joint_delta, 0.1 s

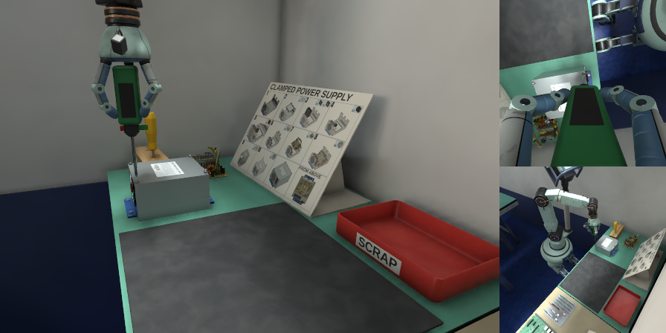R joints -31 -14 112 -7 72 -107, 294 150 234, -1 -1 -100, -77 64 0, 40, tips 0 -26 145, 26 17 146, -22 13 145. Torso joints 93. Base. Camera 247 -522 330, 39 87 -31, 91 -41 1

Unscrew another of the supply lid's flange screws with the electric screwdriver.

R500501509500490501485t500529485i465478477m533481477 B500500500
